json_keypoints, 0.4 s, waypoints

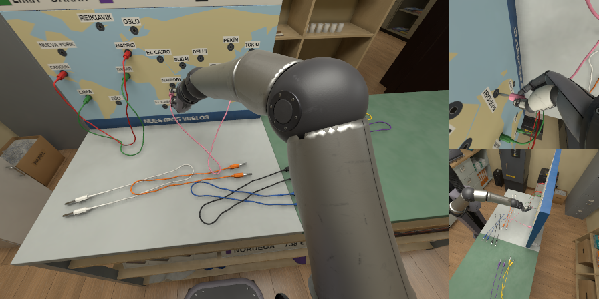R 659 107 175, 79 61 -5, -8 1 -100, 3, tips 11 28 105, 13 50 106, 6 37 54, -8 36 48. Base. Head -6 49. Camera 129 -8 490, 66 -7 -75, -10 -99 0
{"arm": {"points": [564.9, 33.3, 181.7, 660.3, 106.9, 186.5, 658.6, 107.1, 163.9], "thumb": [11.0, 28.4, 105.0], "index": [13.0, 50.2, 105.9], "middle": [5.6, 37.1, 53.8], "ring": [-8.4, 36.1, 47.7]}, "base": [0.0, 0.0, 0.000], "head": [-0.100, 0.850]}

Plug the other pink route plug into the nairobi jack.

{"arm": {"points": [575.6, 33.3, 181.9, 670.9, 106.8, 185.3, 669.4, 107.0, 165.4], "thumb": [12.8, 37.0, 102.5], "index": [14.7, 40.3, 103.0], "middle": [5.5, 37.1, 53.9], "ring": [-8.4, 36.4, 47.4]}, "base": [0.0, -0.2, 0.000]}
